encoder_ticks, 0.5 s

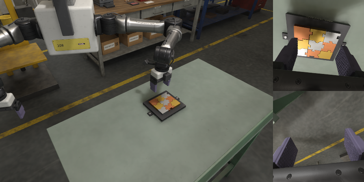R joints 86 47 -87 102 -93 90 -125, 529 -240 99, 0 0 -100, 0 -100 0, 94. L joints 89 78 -89 108 89 -89 -123, 446 457 111, 1 0 -100, -46 89 0, 76. Torso joints 280. Base. Camera 1139 226 690, -75 12 -65, 16 99 0
3029,2586,1054,3212,995,3077,625,94,3060,2936,1032,3281,3066,1032,654,76,280,0,0,2048

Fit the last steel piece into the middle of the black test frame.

3029,2586,1054,3212,995,3077,625,94,3097,2982,1075,3406,3111,959,735,94,280,0,0,2048
